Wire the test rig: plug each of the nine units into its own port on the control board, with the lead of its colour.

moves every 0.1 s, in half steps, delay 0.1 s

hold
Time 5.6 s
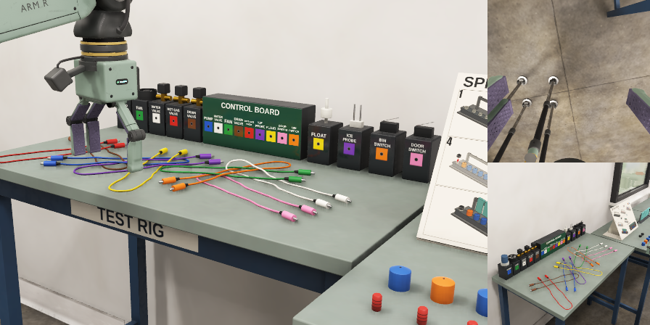C515 R451558466500600500569500427120e394517399

Re506510499
Re514526497
hold
hold
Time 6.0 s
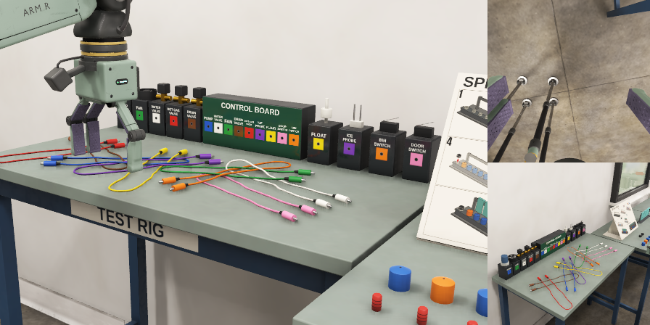C515 R451558466500600500569500427120e395520399

hold
B501500500
B507498501
B517496502
B528493504
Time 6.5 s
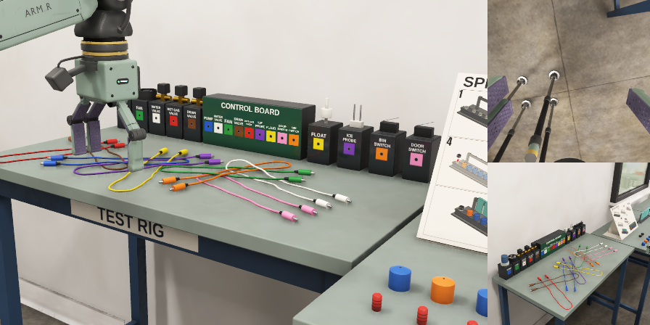C515 R451557467500600500569500427120e396520399

B538491505
B546489506
B552487507
B557486508
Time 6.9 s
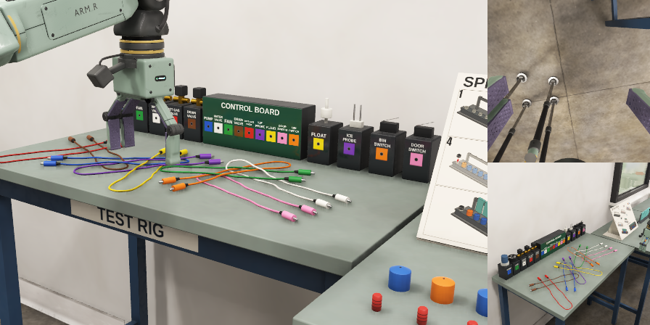C515 R465557477500600500570500428120e410520409

B562485508
B565484508
B565484508
B564485508
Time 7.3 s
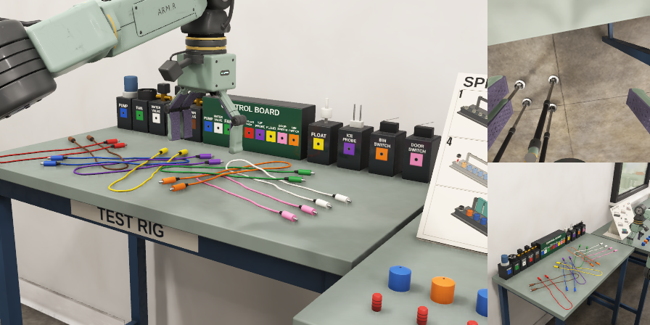C515 R487558495500600500571500430120e435520425

B560486508
B556486508
B550487507
B543489506
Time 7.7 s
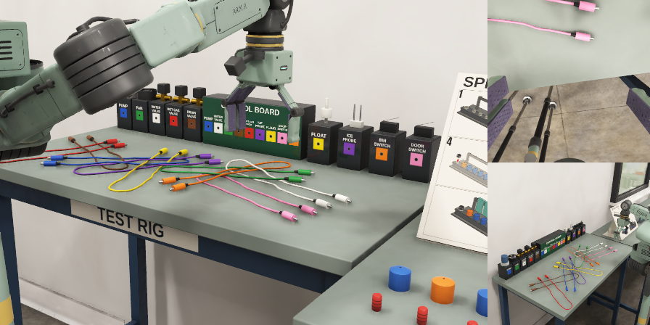C515 R510558513500600500573500432120e459520442

B535492504
B525494503
B516496502
hold
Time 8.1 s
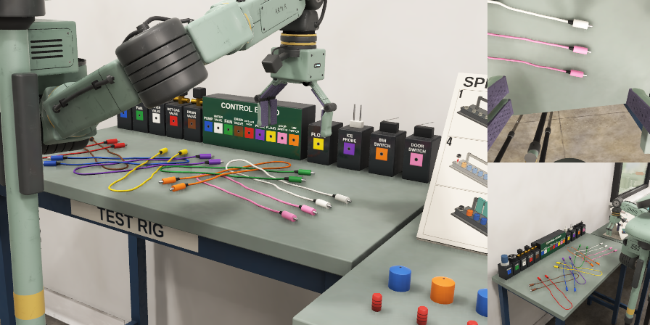C515 R523558524500600500574500433120e473520453

hold
hold
hold
hold
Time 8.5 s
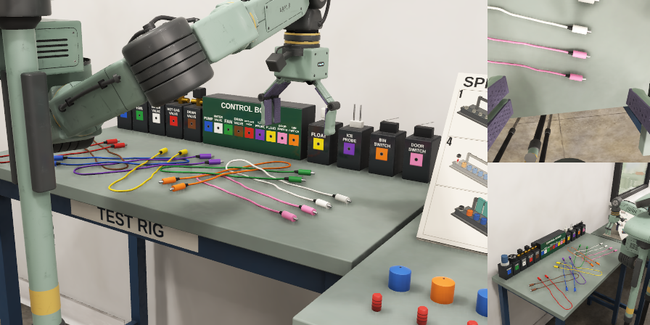C515 R524557525500600500574500433120e474520454

hold
hold
R478492500503498502500
R453482502506498506500
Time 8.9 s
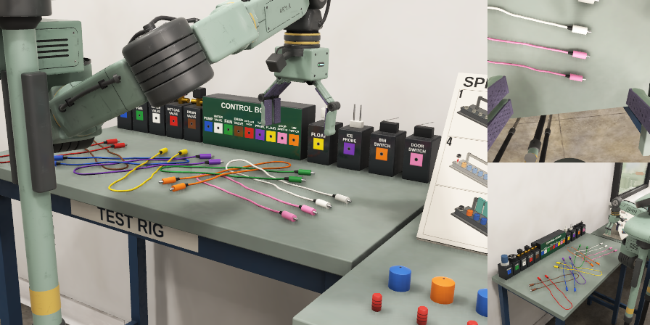C515 R524558525500600500574500433120e474520454

R421468503509496508500
R399458505512494510500e459494471
R386454506513494513500e455494470
R379452506513494516500e455498470
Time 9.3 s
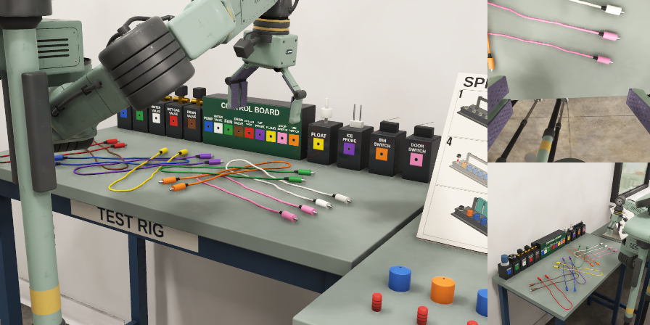C515 R505550526493599508576510436120e468520449

R381452506513494516500e458500473
R380452505513494516500e459500475
R380452505513494516500e461500479
R387456505513494516500e464502481
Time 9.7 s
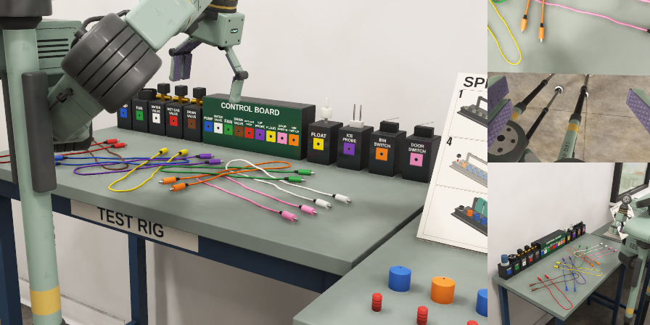C515 R478539527483597517577524441120e458520442

R413466505510494514500e474500488
R440476504507496512500e483498493
R470486502
hold
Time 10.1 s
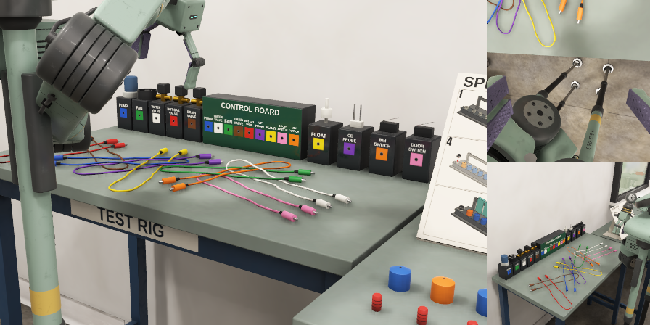C515 R461533527475594522577533445120e452519439

hold
hold
R493500514501498503500
R482500531497498505500
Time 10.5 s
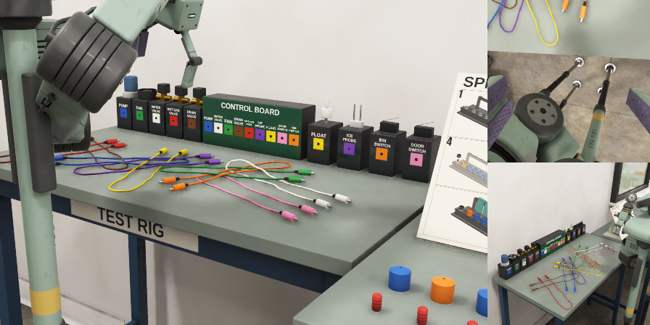C515 R461532528474594522577534446120e451519439

R474500547494496506500e549480535
R468498556492494504500e575488547
R471498551494494506500e572494547
R479498536495496504500e555500536
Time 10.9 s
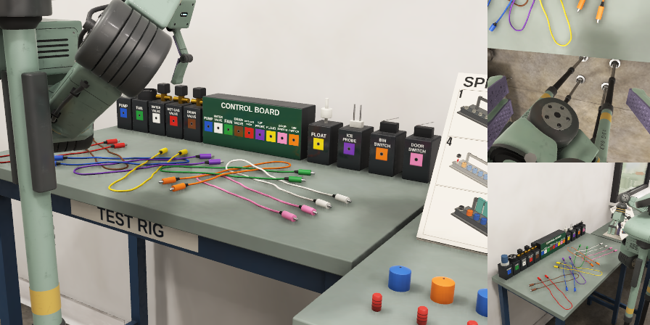C515 R455532538470594516578534447120e461515446

R488498518e532504521
hold
R500500500
hold
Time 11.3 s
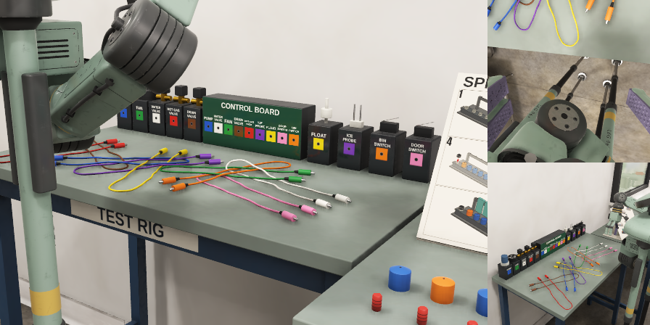C515 R453532541469594515578534447120e469515452

R503502502500502500460
R518510509501508498460
R536522519501516496460
R563536532497528493460e523510513
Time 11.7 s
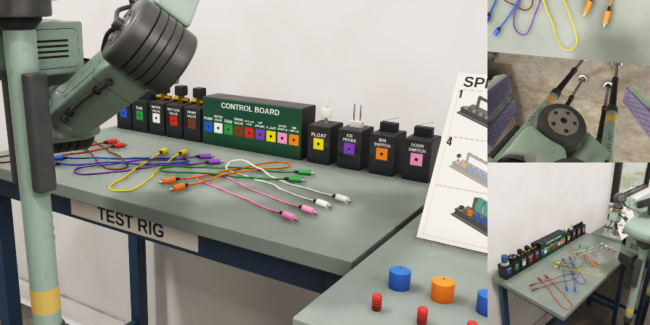C515 R455533543470594516576534444112e469515452

R581546544495538489460e532508521
R592552549493544488460e538512525
R595554548493548488460e535506530
R599556553493548488460e541508536
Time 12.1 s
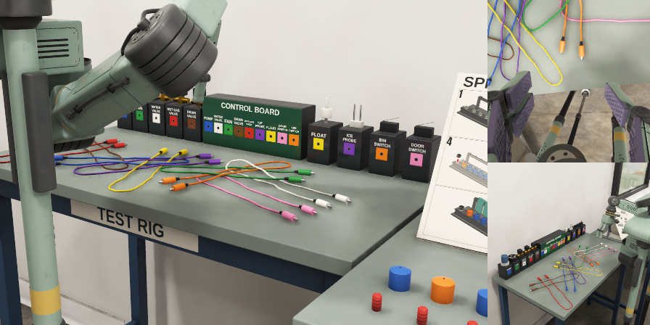C515 R473544553482596519558526423076e475517456

R597556552492546487460e541502544
R597554549491546489460e545508549
R598554550491548489500e545508556
R596554551491546492500e549516561
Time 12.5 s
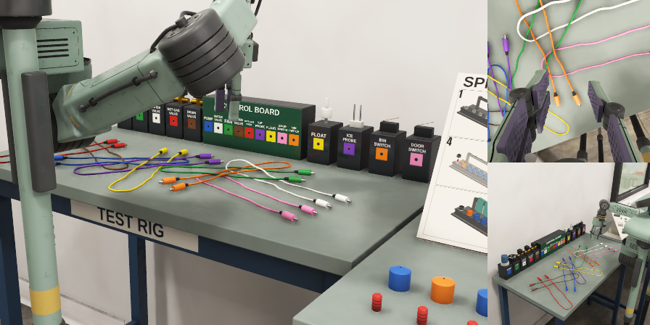C515 R494556564495599516529516406040e485518466

R597556552489548491500e546510569
R598556550488548492500
R598554550488546492500e544522579
R592552549489544495500
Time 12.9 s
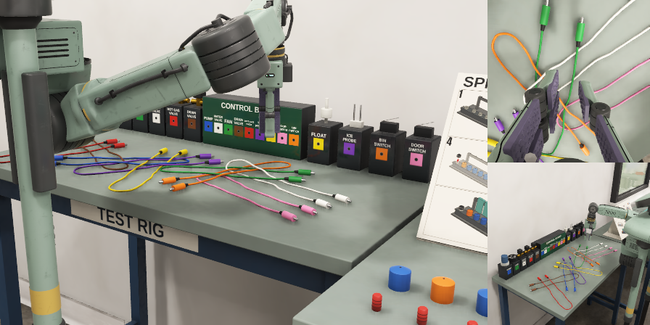C515 R515568576504600507494507400022e494520482

R587552546489542498500
R568538535492530497500
R548528525495516497500
R526514512499508497500
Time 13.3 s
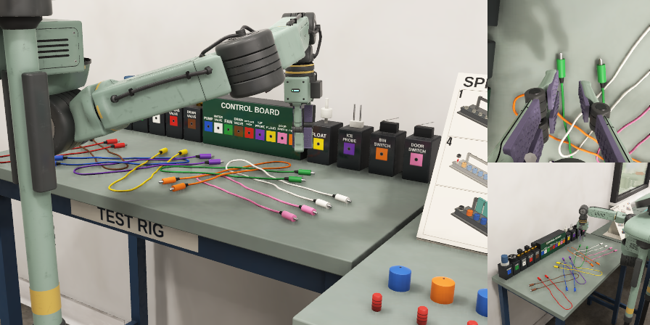C515 R532578585505600498469500405022e501525499

hold
hold
hold
R492510504501496498500
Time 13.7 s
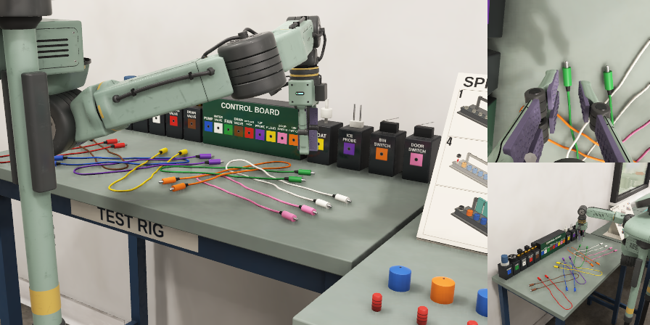C515 R534579586506600498467500406022e502526501

R486524507501494498500
R483540508500492500500e504514501
R486552507500492500500e506520502
R492548504e506520502
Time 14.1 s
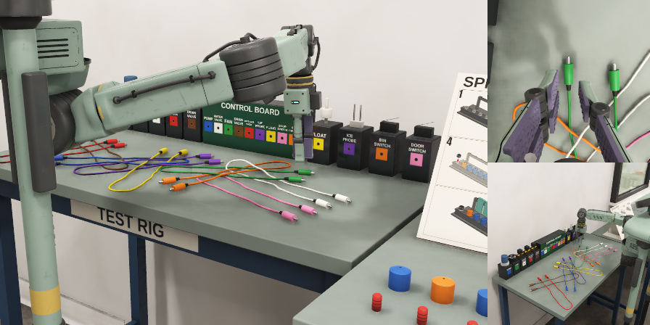C515 R531586587507600498472500404022e503528501

R499534502500498500500e504516501
R500518500e502506501
Re500502500
hold
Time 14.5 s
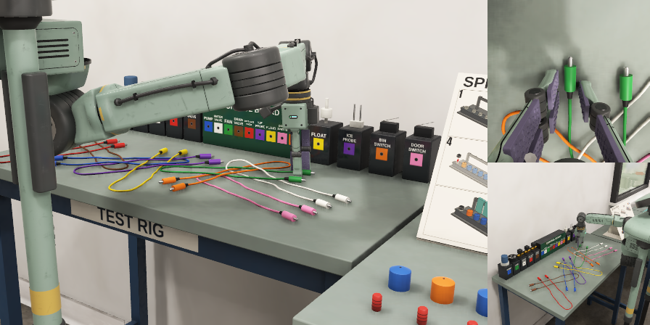C515 R531592587507600498473500404022e504532501

hold
R500500500500500500478
hold
hold
hold
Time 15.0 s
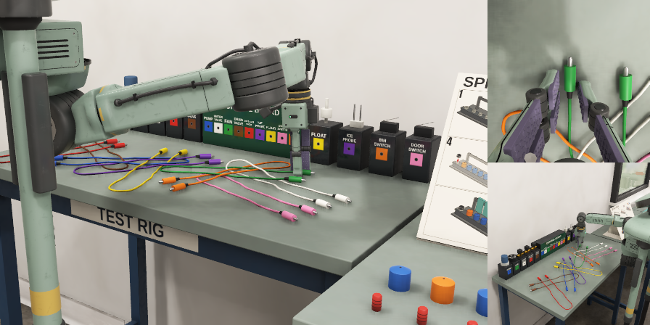C515 R530592587507600499473500404018e504532501

hold
hold
hold
hold
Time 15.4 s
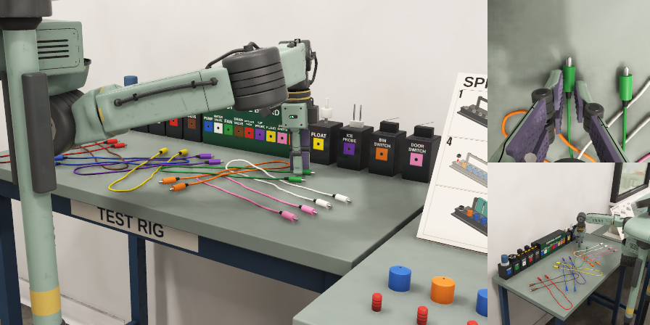C515 R530592587507600499473500404012e504532501

hold
hold
R500474500
R499446502500494500500
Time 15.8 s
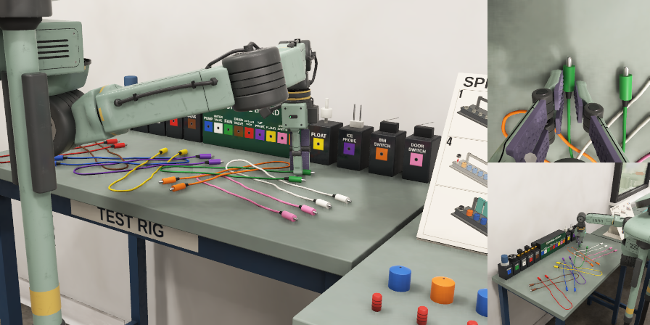C515 R530592587507600499473500404012e504532501

R485416512500476500500e492464509
R468400527500458500500e490454519
R446404546500448500500e491458535
R426426561499446502500e495470547
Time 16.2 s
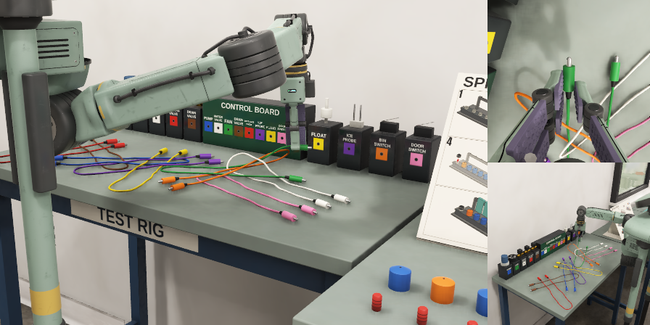C515 R528578589507600500485501401012e502524503

R414446573498446499500e498478558
R406462577500446500500e499486564
R401486581500444500500e500496569
R404508580500446500500e500508572
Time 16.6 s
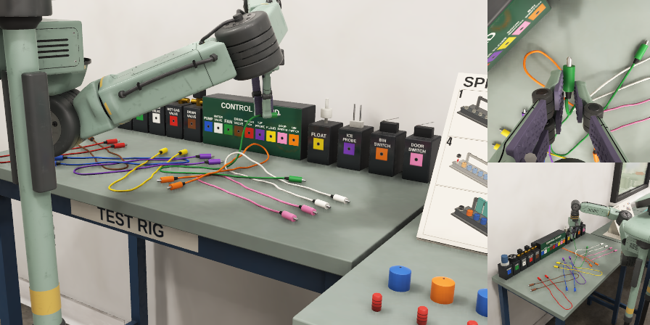C515 R508562605507600503532500405012e501519515

R406530577499446502500e502522573
R412548576501446503500e500526572
R424562579502448501500
R439566577503452499500
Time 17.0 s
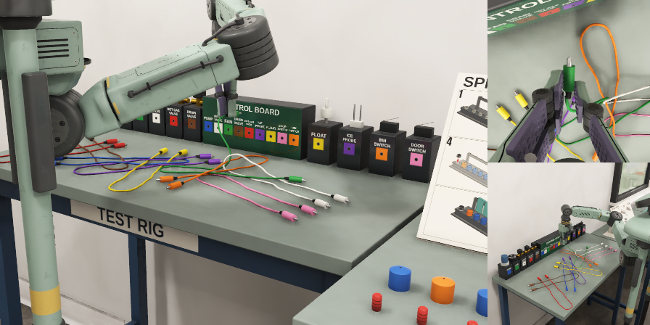C515 R488568622505600504567500426012e500522532

R475556563502472501500
R505542544
R509524523
hold
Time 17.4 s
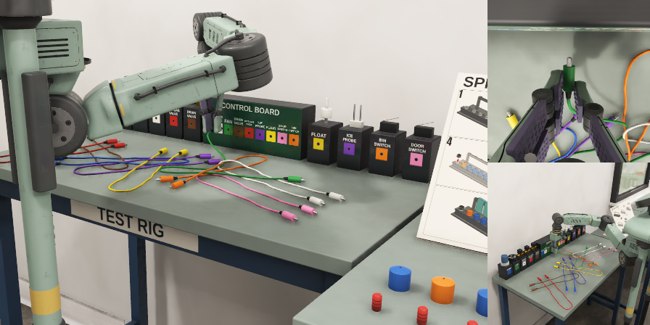C515 R480580636503600505583500444011e499530545

R503498499
hold
hold
hold
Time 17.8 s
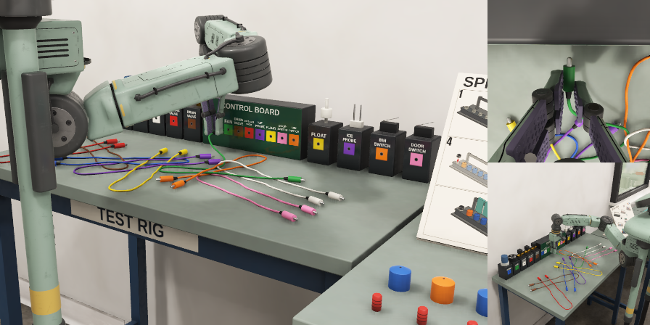C515 R481581637504600506582500443011e499531546

R507502507
R513504513e495496511
R512504515
R510500514501500498500
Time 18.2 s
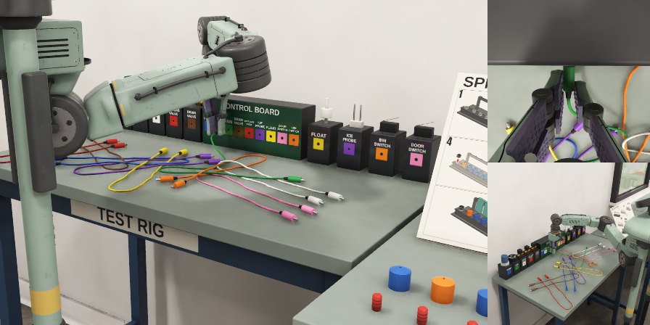C515 R483581639503600506582500443011e499531547

R510500514
R512500515
R512500518
R516502520
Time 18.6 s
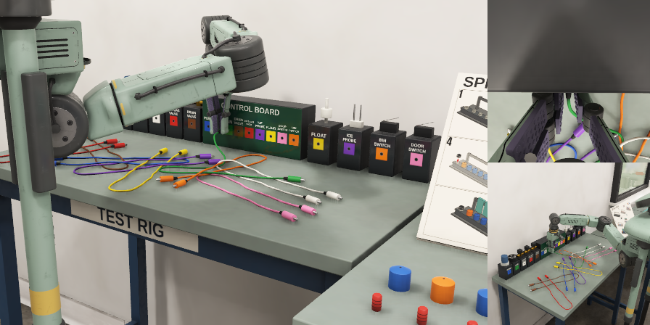C515 R484581641503600505583500444011e498531549

R513502516
hold
hold
R507502507
R503502502
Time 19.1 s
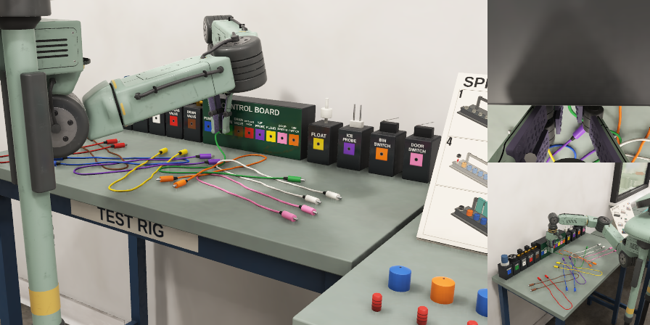C515 R485581642503600504583500444011e497531551

R502502501
R500502500
hold
hold
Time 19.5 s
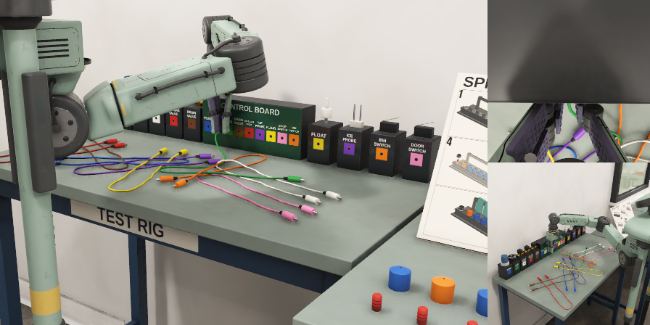C515 R485581642504600506583500444011e498531550

R501502498500500500510
hold
hold
hold
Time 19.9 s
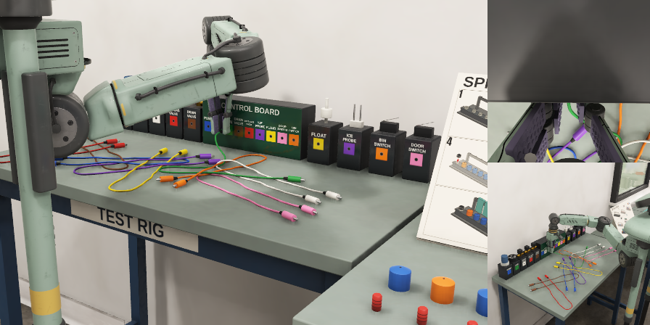C515 R485581642504600506583500444017e498532550

hold
hold
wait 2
R495476497
R493452488500504500500e494470494
